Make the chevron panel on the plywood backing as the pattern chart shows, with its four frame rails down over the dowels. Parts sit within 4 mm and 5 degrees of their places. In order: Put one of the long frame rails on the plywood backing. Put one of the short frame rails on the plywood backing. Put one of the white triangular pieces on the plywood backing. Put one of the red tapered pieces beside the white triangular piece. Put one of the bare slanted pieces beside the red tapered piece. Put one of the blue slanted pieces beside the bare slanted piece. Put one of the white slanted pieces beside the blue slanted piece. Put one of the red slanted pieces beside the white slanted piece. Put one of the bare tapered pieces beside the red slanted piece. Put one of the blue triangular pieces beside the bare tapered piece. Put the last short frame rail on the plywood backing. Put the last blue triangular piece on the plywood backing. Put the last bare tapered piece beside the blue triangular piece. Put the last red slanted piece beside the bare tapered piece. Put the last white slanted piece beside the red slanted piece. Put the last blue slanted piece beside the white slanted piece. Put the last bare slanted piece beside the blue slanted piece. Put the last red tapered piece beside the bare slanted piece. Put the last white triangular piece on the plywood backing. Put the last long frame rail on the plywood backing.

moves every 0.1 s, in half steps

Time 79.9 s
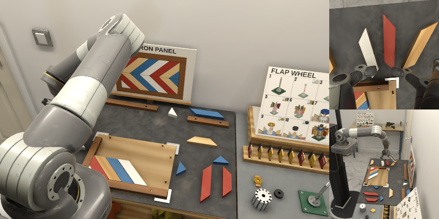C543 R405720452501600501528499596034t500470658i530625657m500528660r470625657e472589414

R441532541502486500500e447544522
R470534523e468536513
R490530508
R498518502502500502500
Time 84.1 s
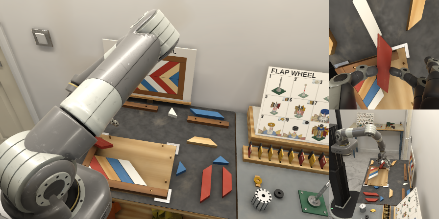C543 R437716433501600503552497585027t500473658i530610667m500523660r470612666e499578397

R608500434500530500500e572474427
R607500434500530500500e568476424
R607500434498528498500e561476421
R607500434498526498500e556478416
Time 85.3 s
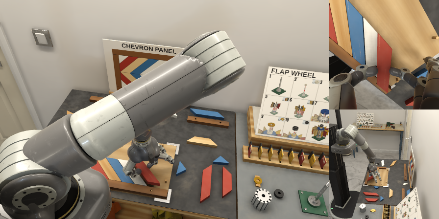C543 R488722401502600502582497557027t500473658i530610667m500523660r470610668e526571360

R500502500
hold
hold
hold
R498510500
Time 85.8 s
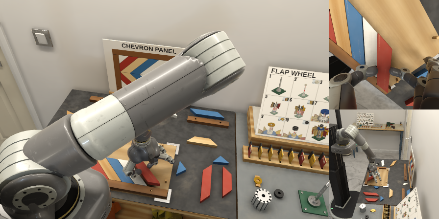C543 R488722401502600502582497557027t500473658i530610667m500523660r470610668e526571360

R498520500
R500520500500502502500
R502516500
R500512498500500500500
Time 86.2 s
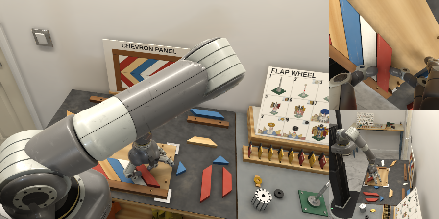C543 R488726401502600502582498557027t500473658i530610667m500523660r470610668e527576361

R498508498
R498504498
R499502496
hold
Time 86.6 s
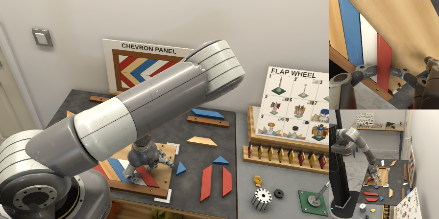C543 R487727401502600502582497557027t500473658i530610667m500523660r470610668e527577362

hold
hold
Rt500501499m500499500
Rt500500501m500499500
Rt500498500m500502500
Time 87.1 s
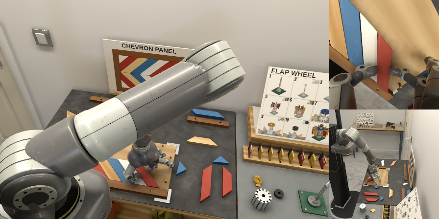C543 R487727401502600502582497557027t500473658i530610667m500523660r470610668e527577362

Rt500497500m500503500
Rt500495500m500505500
Ri500505497m500506500r500505497
Ri500509494r500510493
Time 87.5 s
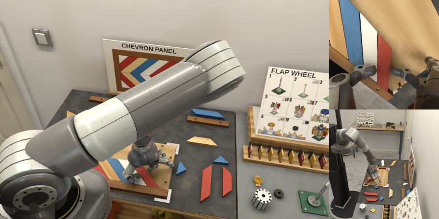C543 R487727401502600502582497557036t500469658i530612666m500528660r470613666e527577362

Ri500509494r500511492
Rt500499500i500509494r500509493
Ri500507495
R494488499r500503497
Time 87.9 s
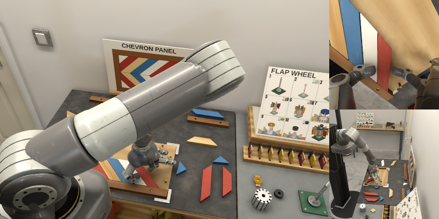C543 R487727401502600502582497557039t500468658i530624658m500530660r470623658e527577362

R486466501500498500500i500502498
R460456503500492500500r500501499
R419464503500484500500i500502498
R392480503500478498500
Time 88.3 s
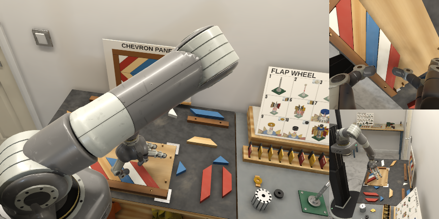C543 R474719401502600502577497564039t500467658i530622659m500530660r470625657e523571365

R382492503500474498500i500504496
R378498504500470500500
R380500501500468500500
R380500503502468500500
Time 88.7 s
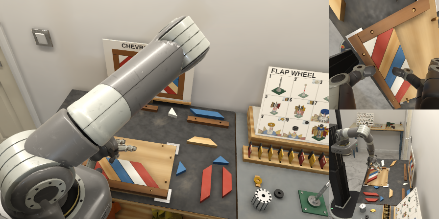C543 R447719402502600503560496580039t500467658i530622659m500530660r470625657e512575384

R380500503502466500500
R380500503502466500500i500504496
R380500501502468500500
R380500501500468500500i500503497
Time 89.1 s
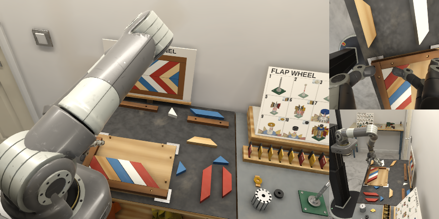C543 R420719402502600505538494592039t500467658i530622659m500530660r470625657e493581402

R382502503500470500500
R388508504502474500500e407534551
R398520501502480502500i500503497e413542541
R422530500500486502500
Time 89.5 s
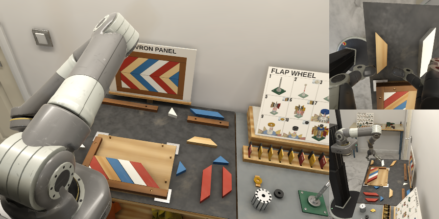C543 R399721403502600506521494597039t500467658i530621660m500530660r470625657e471588414

R457534501500492502500
R486528501i500503497
R498518500
R500510500
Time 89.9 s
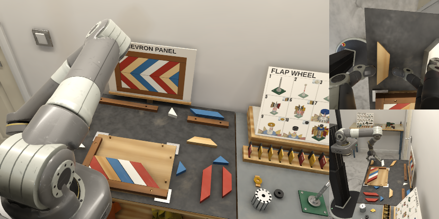C543 R393727403501600506518494598039t500467658i530620661m500530660r470625657e465594417

R500504500i500503497
hold
Ri500503497
Ri500503497
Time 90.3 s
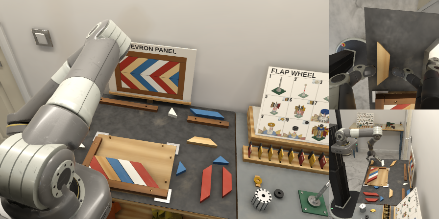C543 R393728403501600506518494598039t500467658i530618663m500530660r470625657e465594417

R500506500t500506500i500506494m500495500
R500518500
R502520498500498500500m500495500
Rt500503500m500495500
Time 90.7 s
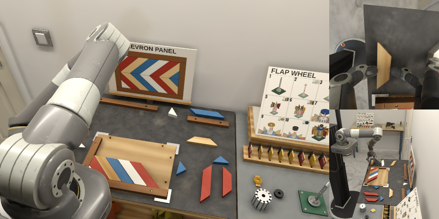C543 R393731403501600506517494598030t500472658i530619662m500526660r470625657e464597418

Rt500502500m500495500
Rt500503500m500495500
Rt500499499m500499499
Rt500500498i500504497m500497498r500496503
Ri500501499r500493506
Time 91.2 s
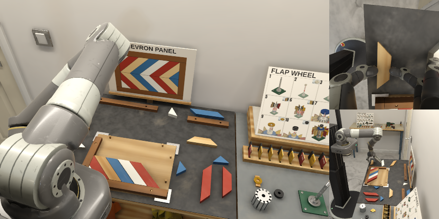C543 R393731403501600506517494598027t500473658i530619662m500523660r470624658e464597418

Rt500502499i500499500m500496499r500493506
Ri500497502r500493506
R500486500i500495504r500494505
R500460500i500493505r500496503
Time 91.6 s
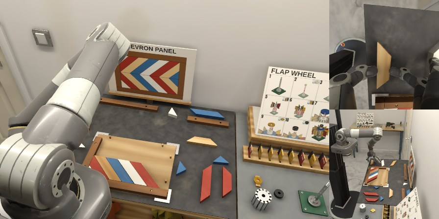C543 R393730403501600506517494598027t500472658i530617663m500522661r470615665e464596417

R520442500500504500500r500499501
R555436500500510500500
R588450500500514500500
R610474499500520500500i500499501r500502498
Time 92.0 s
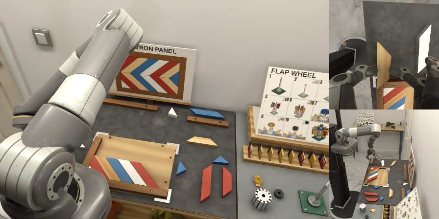C543 R401718403501600507522493597027t500472658i530611667m500522661r470615665e477583411

R620492499500524498500e604474443
R621500501500526498500e601480437
R621500501500530500500
R621500501500530500500
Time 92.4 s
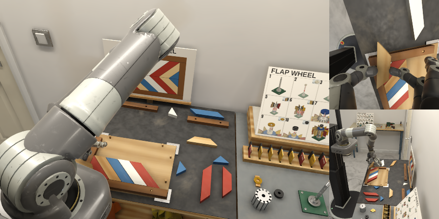C543 R431716403502600507543493590027t500472658i530611668m500522661r470612667e500577397

R622500498500530498500
R622500498500532498500
R621500501500532498500
R621500501502530498500
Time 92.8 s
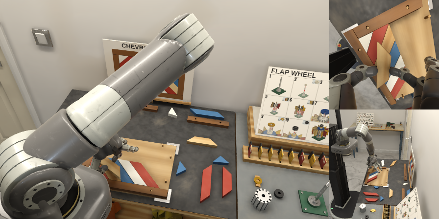C543 R459716403505600505563493577027t500472658i530611668m500522661r470612668e515571378

R621500501502528498500
R620502499500526498500
R613504500500522500500
R602510500500518500500
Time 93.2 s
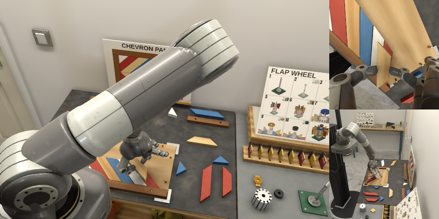C543 R485717403506600505577493563027t500472658i530611668m500522661r470612668e523567361

R578516500500514498500
R545520501502508498500
R521518502
R506514501
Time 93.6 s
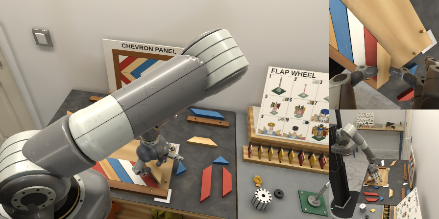C543 R497720403507600504582492557027t500472658i530611668m500522661r470612668e526569357

R500508500500500500500
hold
hold
hold
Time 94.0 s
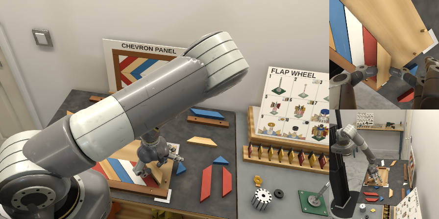C543 R497722403507600504582492557027t500472658i530611668m500522661r470612668e526570357

R498510500
R498520500
R500518500500500502500
R500514498
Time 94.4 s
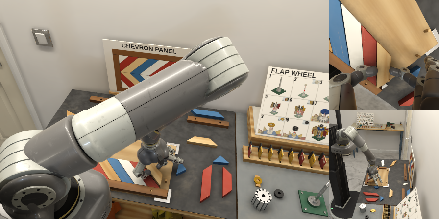C543 R497725403506600505582493557027t500472658i530611668m500522661r470612668e527573358

R500510498
R498508498
hold
R498502498
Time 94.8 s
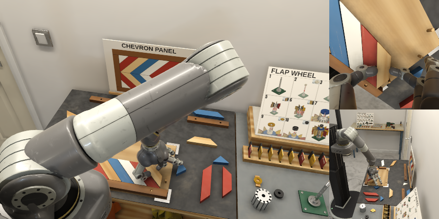C543 R497727402506600505582493557027t500472658i530611668m500522661r470612668e528575358

hold
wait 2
Rt500501500m500498499r500503498
Rt500499500m500499500r500501500
Rt500498500m500502500
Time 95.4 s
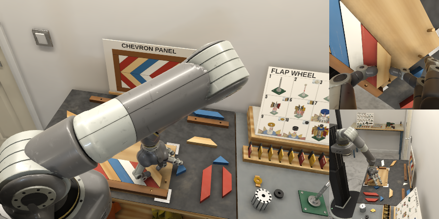C543 R497727402506600505582493557027t500472658i530611668m500522661r470613667e528575358

Rt500497500m500503500
Rt500495500i500502499m500507500
Rt500496500i500508494m500507500r500507495
Ri500510492r500510493
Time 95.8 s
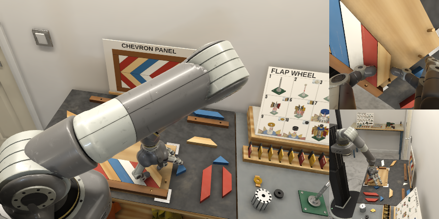C543 R497727402506600505582493557034t500469658i530612667m500526661r470612667e528575358

Rt500499500i500510492r500510492
Ri500507494r500506494
Ri500505496m500500499r500504496
R507488503500512500500r500503497
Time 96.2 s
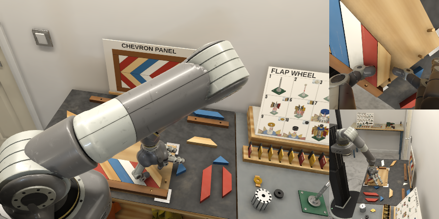C543 R497727402506600505582493557040t500467658i530623658m500530661r470620661e528575358

R522470506498530500500r500503497
R552466513498546500500r500503497
R589478524500558500500r500503497
R606498528500564502500r500503497
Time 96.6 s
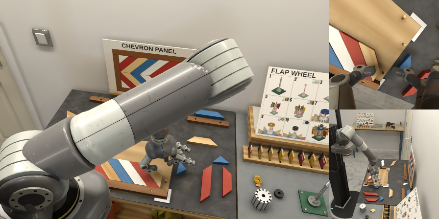C543 R508721405507600502596493527039t500467658i530625657m500530660r470619662e529572353

R608518528500566502500r500503497e525538472
R580528522500560500500r500506495e522548487
R539528510500546500500r500507494
R511522502500530498500
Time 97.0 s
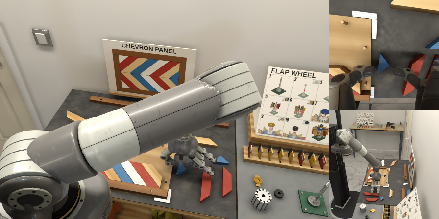C543 R525726410505600499598495482039t500467658i530625657m500530660r470621660e533581349

R502512500502516498500
R500504500502506498500
hold
R498500500500500500500
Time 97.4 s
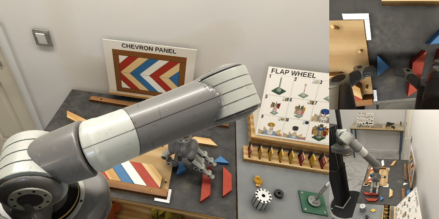C543 R526728410506600498597494475039t500467658i530625657m500530660r470625657e533582350

hold
hold
R500510500t500506500m500495500
R500522498
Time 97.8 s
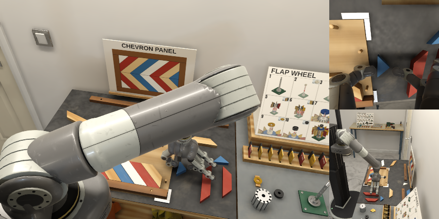C543 R526729410506600498597494475035t500469658i530625657m500528660r470625657e533583350

R500516500
Rt500503500m500495500
R500500500t500502500m500495500
Rt500502500
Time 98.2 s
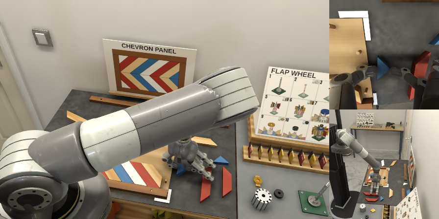C543 R526731410506600498597494475027t500473658i530625657m500523660r470625657e534584351

Rt500499500m500499500
Rt500500499i500498502m500497499r500498502
Ri500496504m500497498r500496504
Rt500502499i500494505m500496499r500494505
R500496500r500495504
R500476500i500496503r500496503
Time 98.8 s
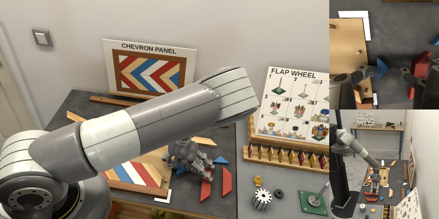C543 R526731410506600498597494475027t500473658i530620661m500522660r470620661e534584351

R494454499500496500500i500495504r500495504
R465444497500476500500i500495504m500497498r500495504e489452488
R433448494500454502500
R416472491499436504500
